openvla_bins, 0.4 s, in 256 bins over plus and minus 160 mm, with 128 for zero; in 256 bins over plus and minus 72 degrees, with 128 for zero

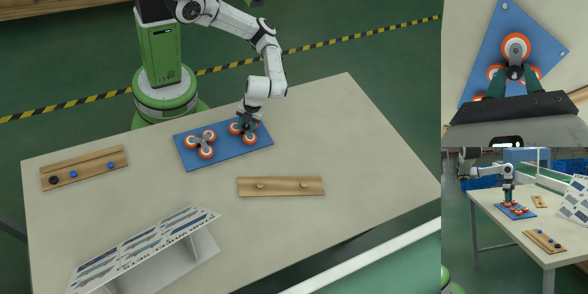R 104 -85 1218, -9 52 85, 91 39 -15, 40. Base. Camera 1041, 8 -52 -85

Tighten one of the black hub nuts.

128 127 128 135 87 61 108 128 128 128
